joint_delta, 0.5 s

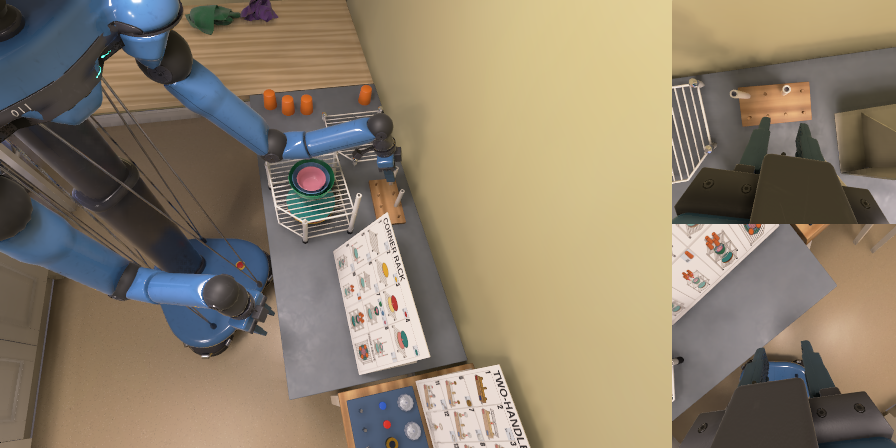R joints -16 4 119 -2 -103 4, 491 -106 1020, 33 6 -94, 18 -98 0, 44. L joints 31 28 84 4 -93 -9, 588 507 1021, 32 12 -94, 36 -93 0, 35. Torso joints 783. Base. Camera 684 -206 1997, -15 42 -90, 88 47 7

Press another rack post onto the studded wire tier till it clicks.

R500501498500500500500 L500501499500501500500 B483509445
